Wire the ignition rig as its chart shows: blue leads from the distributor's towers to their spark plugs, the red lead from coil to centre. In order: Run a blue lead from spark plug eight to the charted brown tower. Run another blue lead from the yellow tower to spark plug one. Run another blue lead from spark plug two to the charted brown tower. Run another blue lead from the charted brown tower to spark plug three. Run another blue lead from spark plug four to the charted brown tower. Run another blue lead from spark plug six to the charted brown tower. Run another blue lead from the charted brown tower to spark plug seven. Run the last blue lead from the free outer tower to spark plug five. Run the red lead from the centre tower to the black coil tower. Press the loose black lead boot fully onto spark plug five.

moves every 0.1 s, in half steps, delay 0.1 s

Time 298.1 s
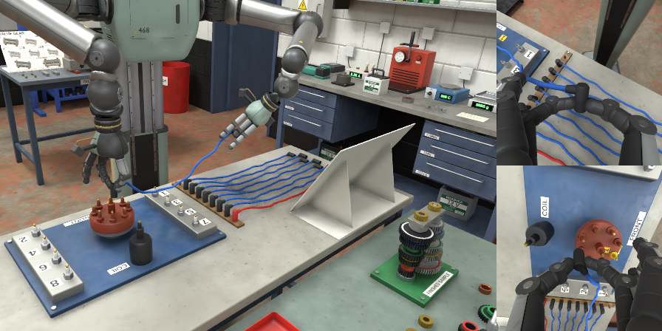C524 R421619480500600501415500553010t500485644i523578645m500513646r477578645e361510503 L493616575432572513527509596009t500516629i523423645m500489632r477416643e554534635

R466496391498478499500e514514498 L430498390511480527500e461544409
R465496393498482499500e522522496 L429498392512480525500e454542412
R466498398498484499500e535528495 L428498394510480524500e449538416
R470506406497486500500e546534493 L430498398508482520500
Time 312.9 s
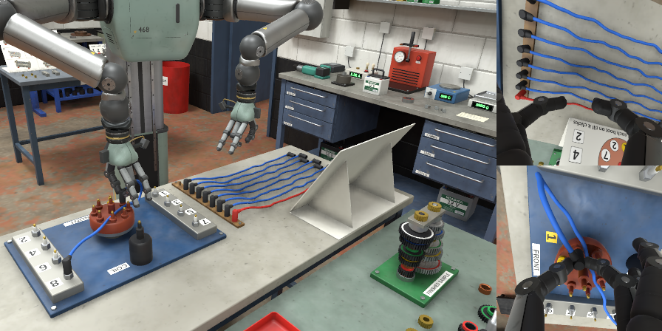C524 R422635507500600498584499446009t500485643i523577645m500512645r477578645e359526503 L504622575500600500555500584030t500525629i523398629m500477631r477398629e551522623

R499520502500500500500
hold
R499518504
R499504504
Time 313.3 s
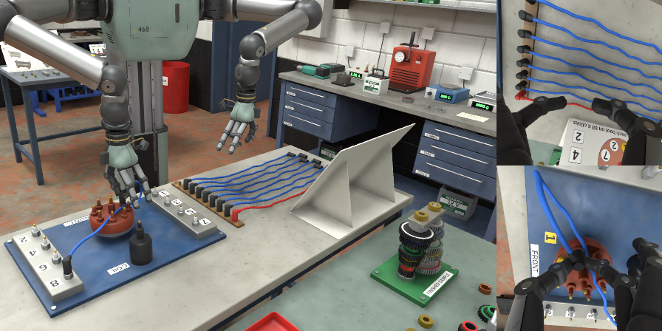C524 R422636507501600498584498446009t500485643i523577645m500512645r477578645e359526504 L504622575500600500555500584030t500525629i523398629m500477631r477398629e551522623

R498492503e501488498
R499490504e501488498
R499492504
hold
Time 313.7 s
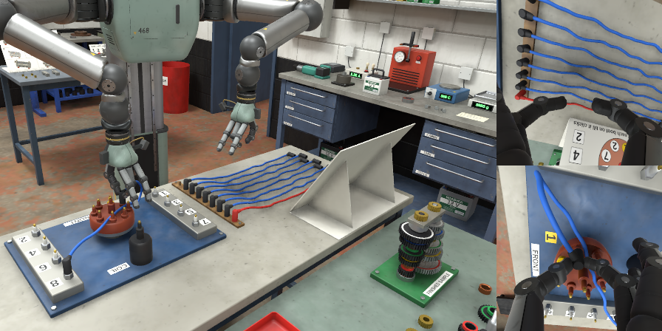C524 R422635507500600498584499446010t500484644i523577645m500511645r477578645e359525503 L504623574500600500555500584030t500525629i523398629m500477631r477398629e551522623

hold
R499496504t500517492m500474486 L513506526
R500498503t500506498m500490496 L529514549500502500500
Rt500499500m500499500 L544520577500506500500
